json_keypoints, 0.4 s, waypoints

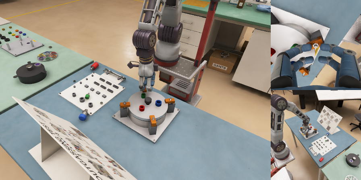R 667 112 88, -5 12 -99, -93 -36 0, 19, tips 18 -17 131, 18 18 131, -18 14 129, -18 -14 129. Base. Camera 1277 475 665, -62 -45 -64, -60 80 2
{"arm": {"points": [672.7, 97.6, 207.1, 685.2, 119.2, 88.1, 649.0, 105.1, 88.1], "thumb": [18.5, -16.9, 131.3], "index": [18.4, 18.0, 131.1], "middle": [-18.4, 13.5, 128.7], "ring": [-18.4, -13.6, 128.9]}, "base": [0.0, 0.0, 0.000]}

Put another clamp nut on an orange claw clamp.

{"arm": {"points": [672.7, 97.6, 207.1, 685.8, 119.4, 88.1, 648.4, 104.9, 88.1], "thumb": [18.5, -18.0, 130.8], "index": [18.4, 18.6, 130.6], "middle": [-18.4, 19.5, 130.7], "ring": [-18.4, -19.0, 129.7]}}
